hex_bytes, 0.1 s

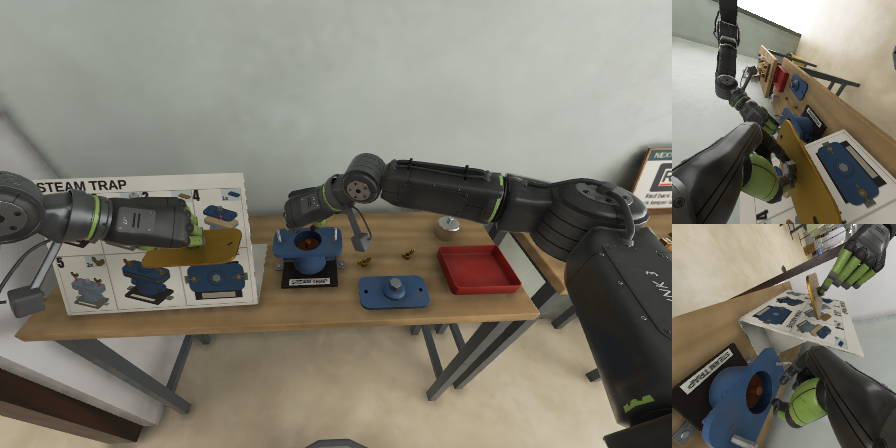R -70 419 431, -9 87 49, -98 0 -18, 12, tips 15 28 124, 15 66 125, 6 43 74, -10 40 66, -21 39 60. L -259 347 322, -2 82 58, -100 0 -4, 6, tips 16 -31 124, 16 -58 125, 7 -45 63, -10 -43 56, -22 -41 51. Base. Head -2 43. Camera 560, 0 68 73, 100 0 0

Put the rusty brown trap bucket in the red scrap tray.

8017F7803800800800E1D8008008008008008008008008008008008008008008007FB7F4803800800800FFF800800800800800800800800800800800800800800800800800800800800
